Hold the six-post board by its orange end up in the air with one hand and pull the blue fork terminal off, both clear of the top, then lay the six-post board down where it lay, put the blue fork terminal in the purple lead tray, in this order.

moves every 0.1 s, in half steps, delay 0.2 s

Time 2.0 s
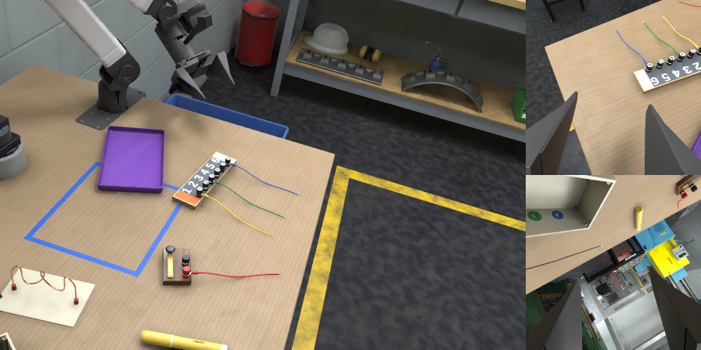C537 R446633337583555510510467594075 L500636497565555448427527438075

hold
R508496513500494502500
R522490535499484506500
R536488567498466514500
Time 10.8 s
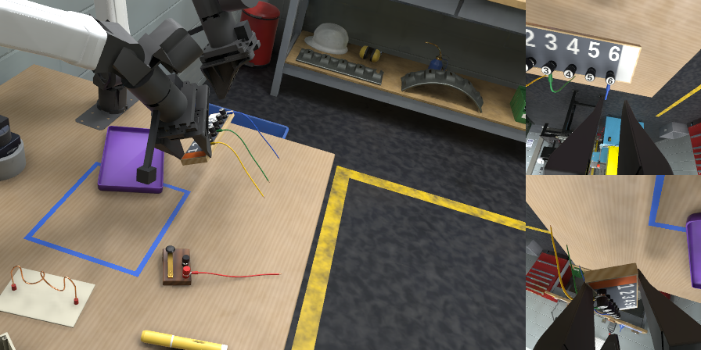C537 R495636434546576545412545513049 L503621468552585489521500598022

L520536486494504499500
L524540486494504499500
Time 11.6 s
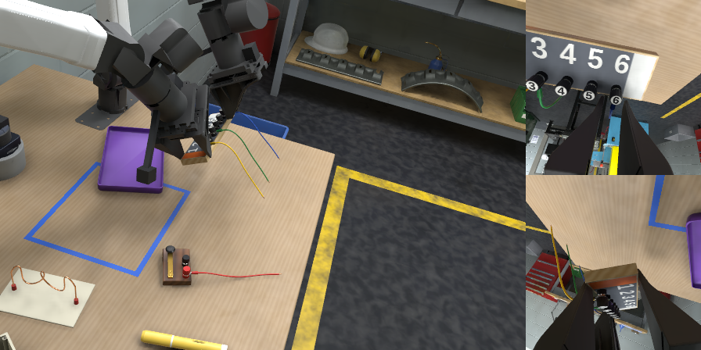C537 R495636434546576545412545513049 L508630465552584485523504597022

L500500500
L500500500498500500478
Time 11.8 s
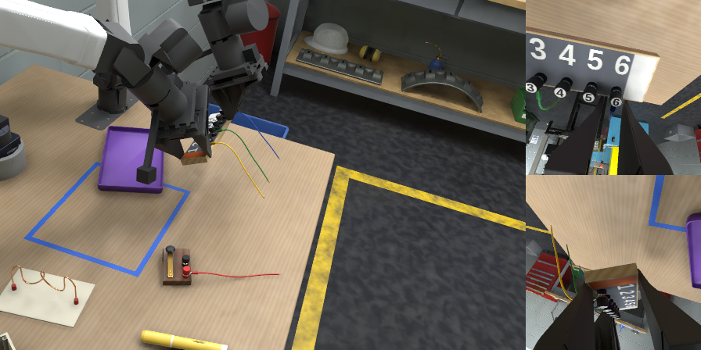C537 R495636434546576545412545513049 L508630465552584485522504597022

hold
hold
hold
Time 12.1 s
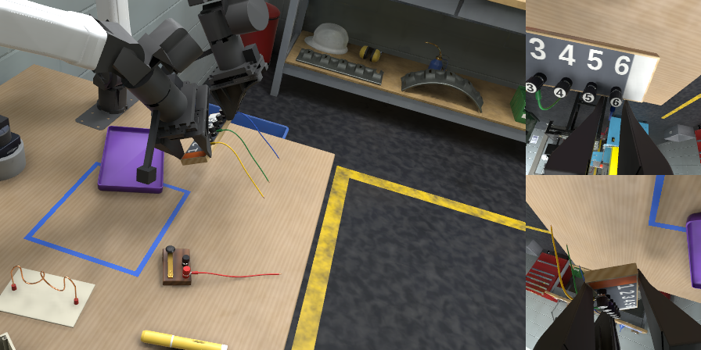C537 R495636434546576545412545513049 L509630465552584484522505597004

R505492503502498498500 L506496499500500498500
R501496504502496500500 L513490496497500496500
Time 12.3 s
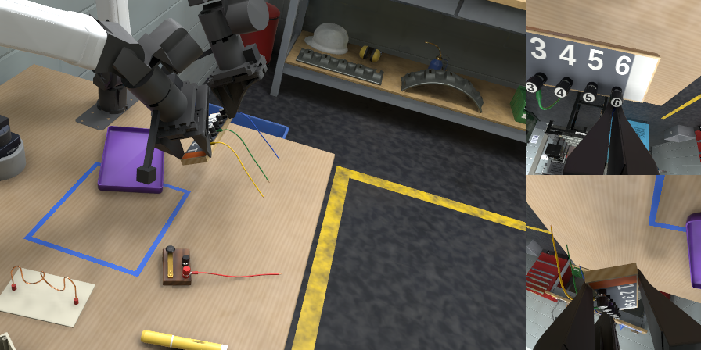C537 R495636434546576545412545513049 L509630465552584484522504597003

R495500505501492504500 L525484492497500492500
R487504506497490509500 L536478488496498488500
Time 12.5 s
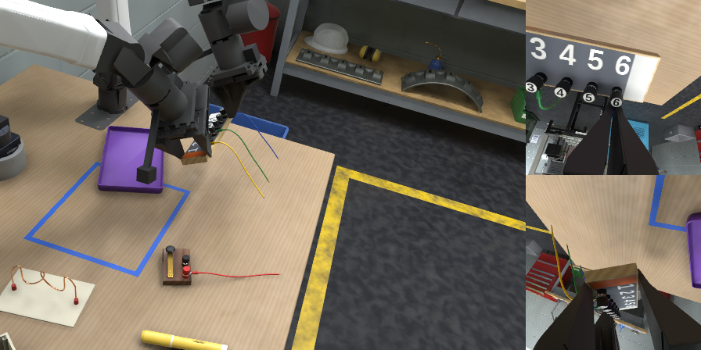C537 R496636434546576545412545513049 L509630465552584484522505597003

R479510508496486513500 L542474487493498485500
R473516507496484515500 L546470486493498483500
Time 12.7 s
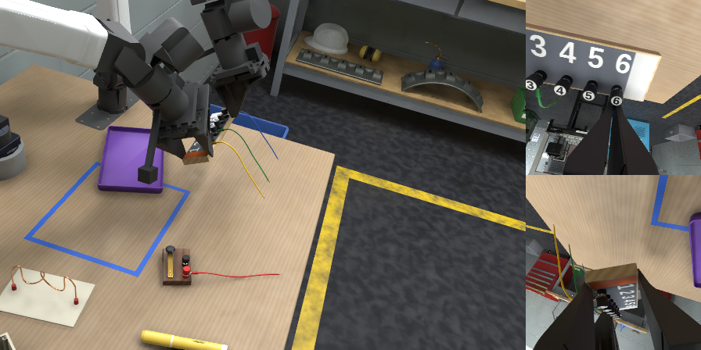C537 R496635434545577545412545512049 L511629464553583484522505597003

R481510505498488511500 L535476490
R493502505501494504500 L519488495497500494500
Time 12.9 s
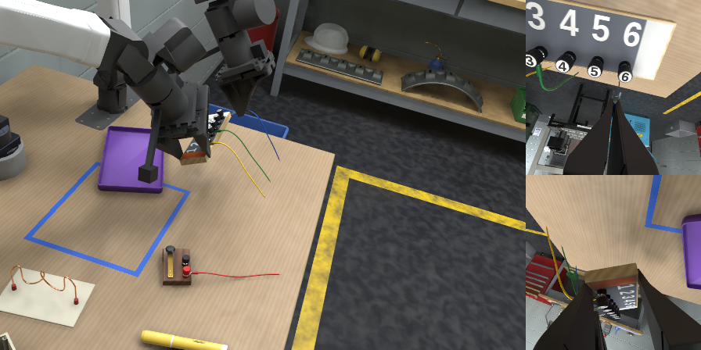C537 R493637434539580545409540507049 L515626463558580482522506597003

R501496506
L504498499500500498500
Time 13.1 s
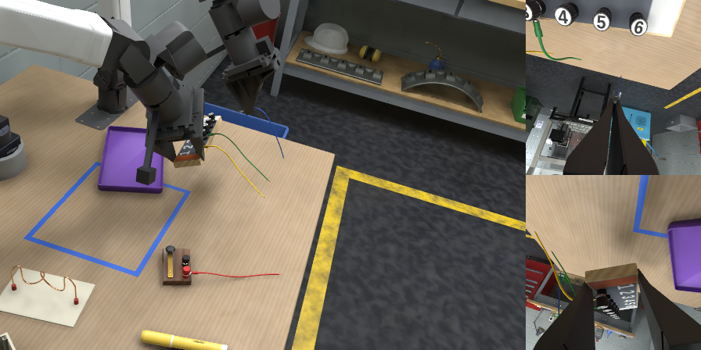C537 R492638434535582546407538505049 L517625462559578481522507597003

hold
hold
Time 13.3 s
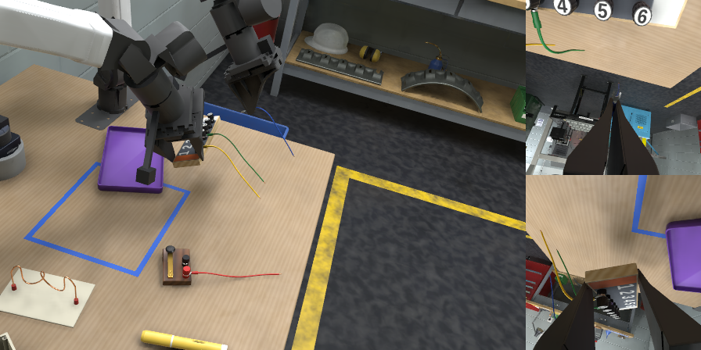C537 R492638434535582546407538505049 L517624462560578481522507597003

hold
hold
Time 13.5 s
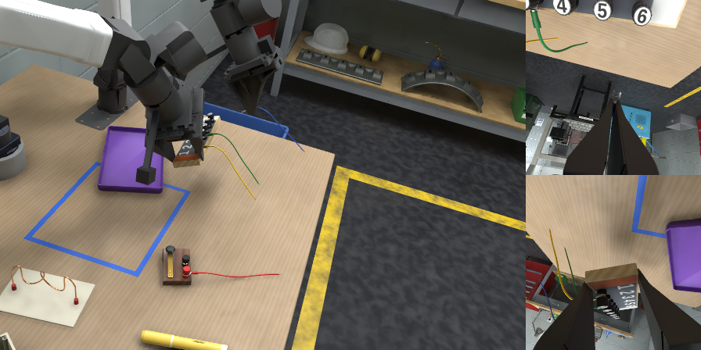C537 R492638434535582546407538505049 L517624462560578481522507597003

hold
hold
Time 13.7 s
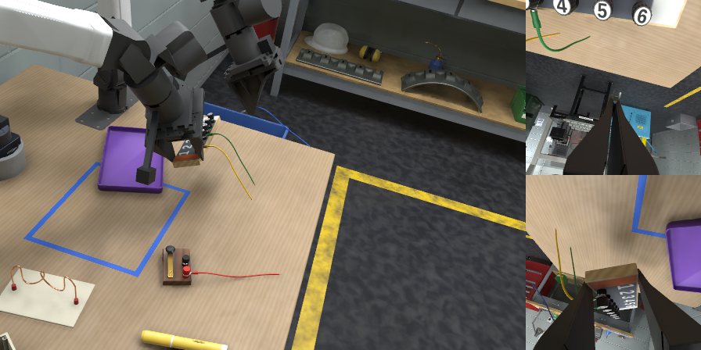C537 R492638434535582546407538505049 L517624462560578481522507597003

hold
hold
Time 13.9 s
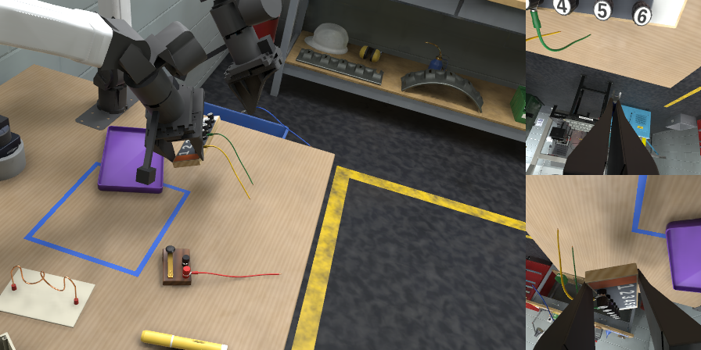C537 R492638434535582546407538505049 L517624462560578481522507597003

hold
hold
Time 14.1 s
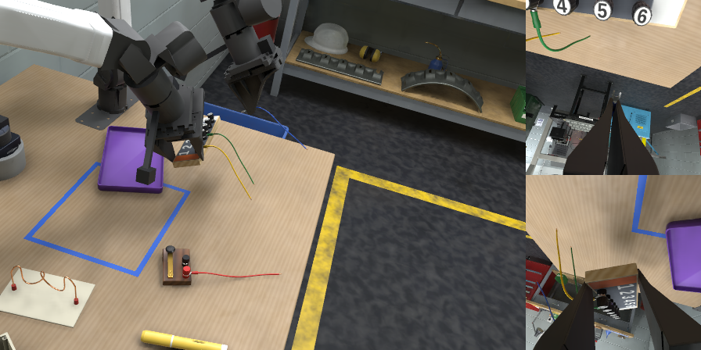C537 R492638434535582546407538505049 L517624462560578481522507597003

hold
hold
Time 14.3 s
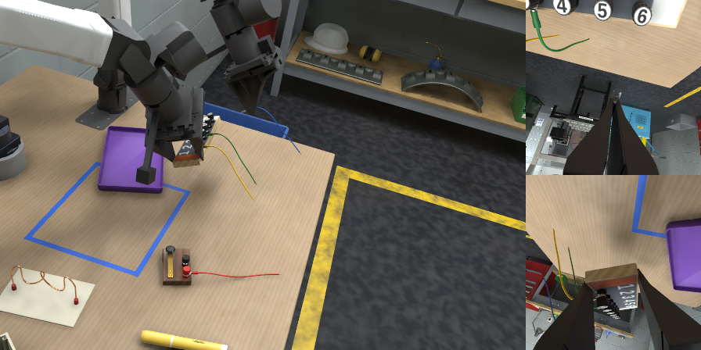C537 R492638434535582546407538505049 L517624462560578481522507597003

hold
hold
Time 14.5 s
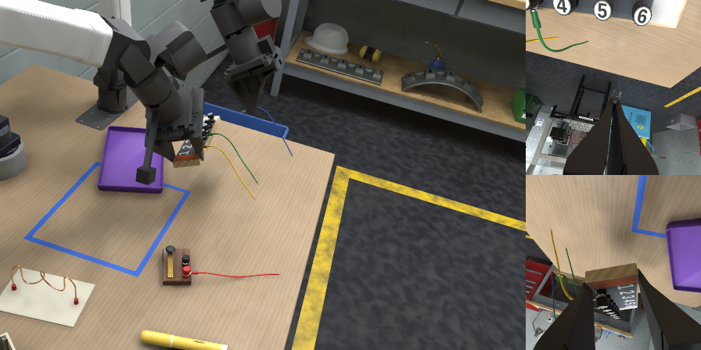C537 R492638434535582546407538505049 L517624462560578481522507597003

hold
R509508507505504505500 L488500502502510500500
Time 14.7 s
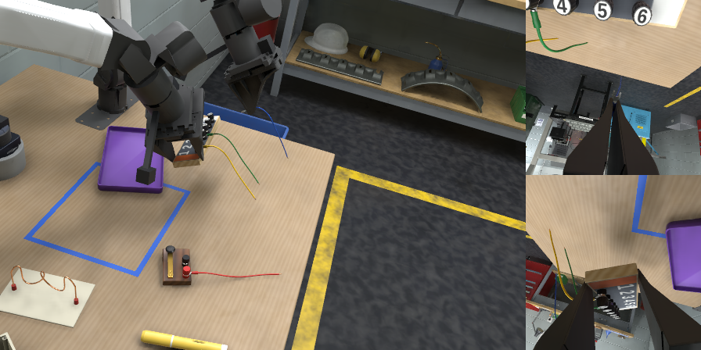C537 R492638434535582546407538505049 L517624462560578481522507597003

R513524506510510512500 L472502503502524500500
R513544508514518522500 L450506506504540499500
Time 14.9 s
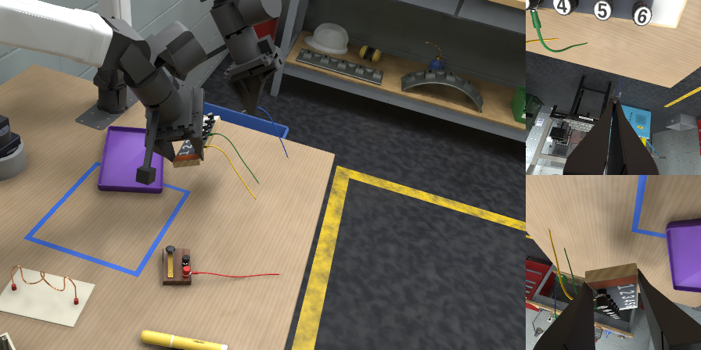C537 R492639434535582546407536506049 L517624462559578480524506597003

R513558506517526530500 L434508507504552501500
R509566507520528533500 L428510508504558501500
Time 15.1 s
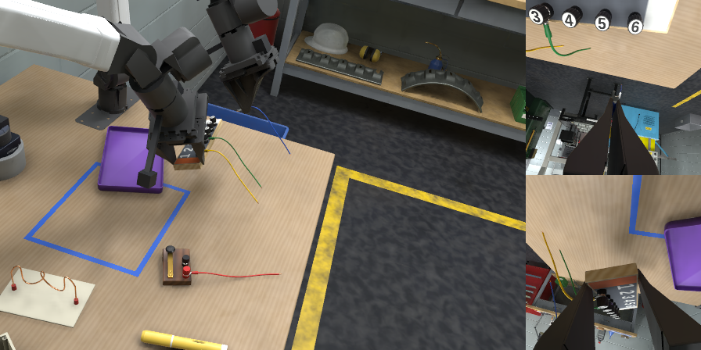C537 R493643435531583547405529512049 L512625463556578474535505593003

R507568507520528533500 L426510506504560501500
R503562508517524528500 L424512507506562501500
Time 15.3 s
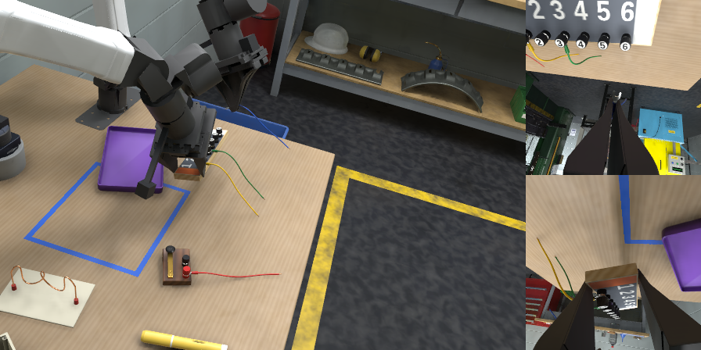C537 R493649435526584548404517522049 L506626464550579465552504585003

R501554508514518520500 L424512507506560501500
R501540508 L422514507507560503500
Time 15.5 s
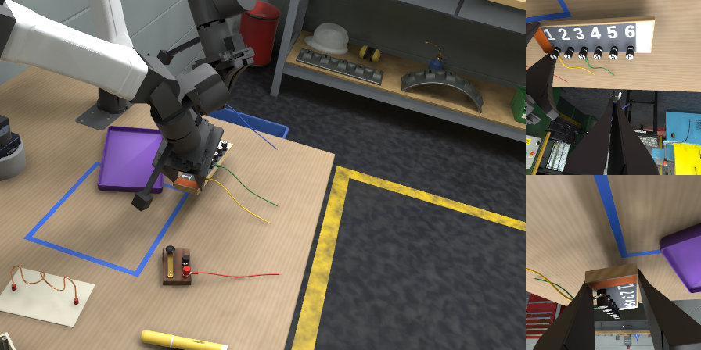C537 R493656435521584550405505531049 L499627464542580458568503573003

R501530508 L420516507505560503500
R503518508 L418518510505562503500
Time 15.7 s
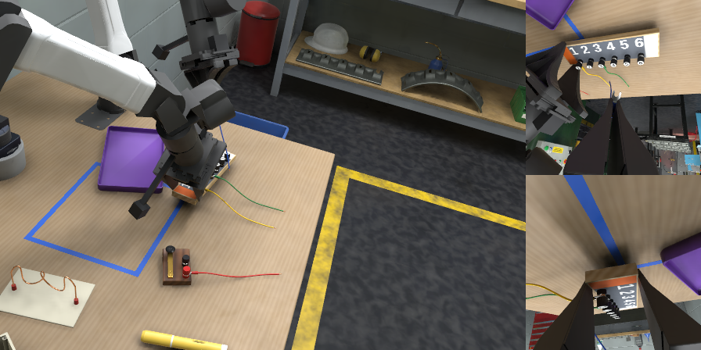C537 R493661435519584551406500535049 L491628465533581452581502559003

R503508506504500499526 L421520511504562501500
R500504502 L423522511506562501500
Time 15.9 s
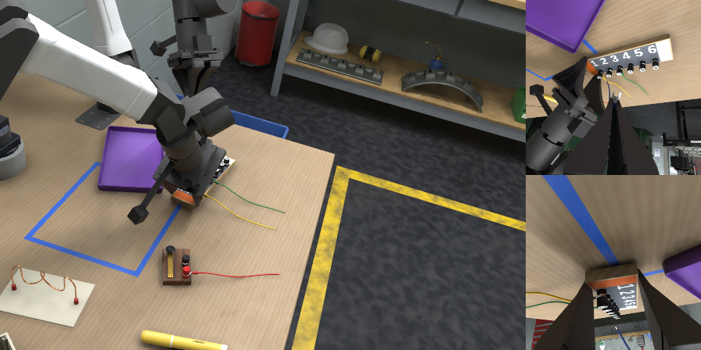C537 R493662436520583552406500535049 L484629465522582447591502541003

L425522511506560501500
L435520511504552501500
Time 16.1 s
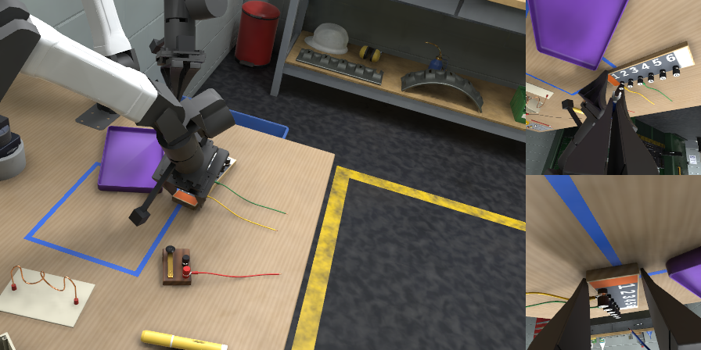C537 R494662436521583552406501535075 L476631466511583446598502522003

L447518509504544501500
L461514507502534502500
